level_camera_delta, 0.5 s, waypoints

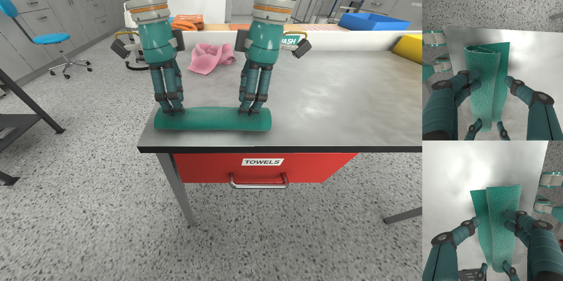R 78 193 293, -10 99 -5, 0 -5 -100, 40, tips 0 -29 145, 12 28 147, -12 28 147. L -77 192 293, 11 99 -6, 0 6 100, 40, tips 0 29 145, 12 -28 146, -12 -28 146. Base. Head 0 48. Camera 1036, 0 74 67, 100 0 0

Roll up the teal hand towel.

R500474497512500500499t500499500i500500500m500500500 L500475498512500500501t500500500i500499500m500500500 E500500
